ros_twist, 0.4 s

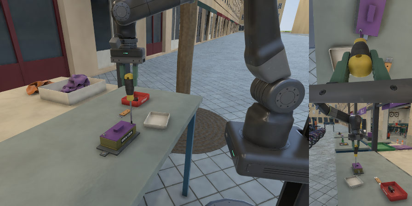R 563 31 224, 0 -1 -100, 100 -3 0, 32. Base. Camera 364 643 404, 16 -91 -38, -99 -17 0

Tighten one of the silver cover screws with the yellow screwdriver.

twist: {linear: {x: 0.001, y: 0.000, z: 0.005}, angular: {x: 0.00, y: 0.00, z: 0.15}}
gripper: {position: 0.000}
cmd_vel: {linear: {x: 0.000, y: 0.000}, angular: {z: 0.000}}
